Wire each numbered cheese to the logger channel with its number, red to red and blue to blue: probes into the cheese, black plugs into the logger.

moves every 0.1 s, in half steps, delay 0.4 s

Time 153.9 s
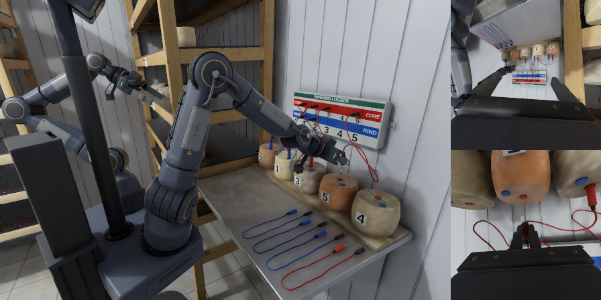C521 R597586428581550531464500593012e490508392 L435533463582558496505500600110e319534448

R498518499
R498526499
R498536499
R498540499
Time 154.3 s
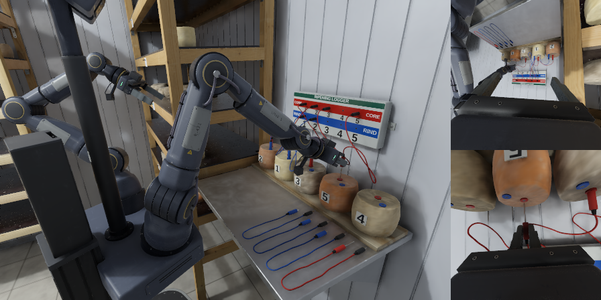C521 R597588428581551530464501593012e491509393 L435533463582558496505500600110e319534448

R498542499
R498544499
R500548500
R498536499
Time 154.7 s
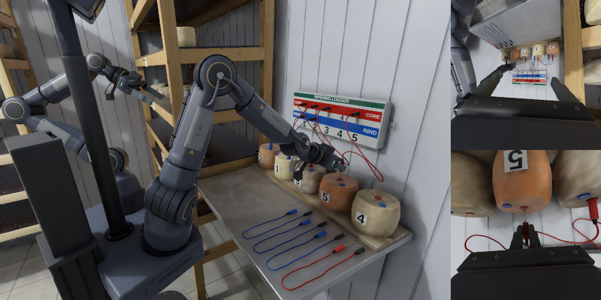C521 R597593428581551530464501593012e493511397 L435533463582558496505500600110e319534448

R498520499
R498508499
R498498499
R498496499
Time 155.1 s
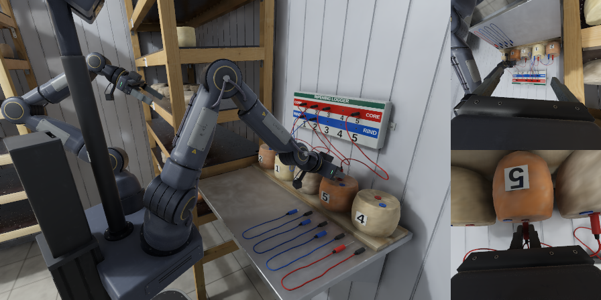C521 R597600428581549531464501593012e497514402 L435533463582557496505500600110e319534448

hold
hold
hold
hold
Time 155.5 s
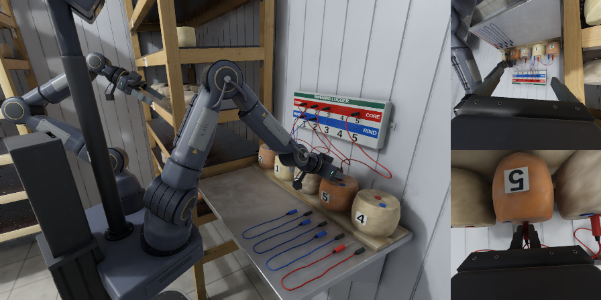C521 R597600428581550531464501593012e497514401 L435533463582558496505500600110e319534448

R498496499500500500510
R498496499500500500507
hold
hold
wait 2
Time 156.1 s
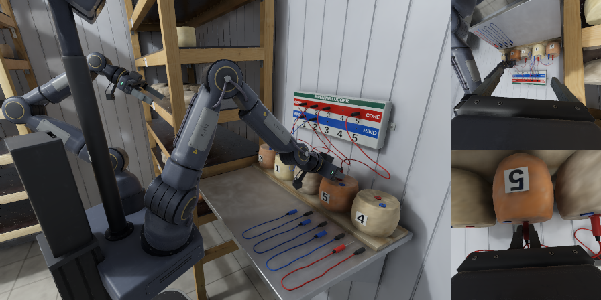C521 R597600428581551531464501593012e497513401 L435533463582558496505500600110e319534448

hold
hold
hold
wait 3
R490488497
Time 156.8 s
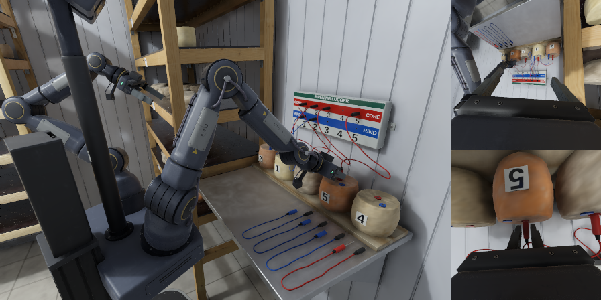C521 R597600428581551530464501593019e497513401 L435533463582558496505500600110e319534448

R480470493
R462444486
R452424480500500500503
R452422480499500502500
R459430484496500505500
R463430487495502506500
